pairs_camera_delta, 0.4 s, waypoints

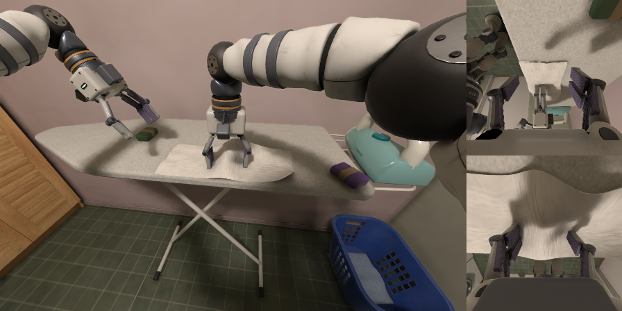R -15 17 423, 0 82 57, 100 4 -5, 82. L -244 -80 411, 50 74 45, 14 -58 80, 90. Camera 1152, 0 -82 -57

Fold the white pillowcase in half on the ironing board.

R: position x=+1 y=+3 z=+2 rotation rx=+0.0 ry=+0.3 rz=-0.4 grip=-13 | L: position x=+0 y=+0 z=+1
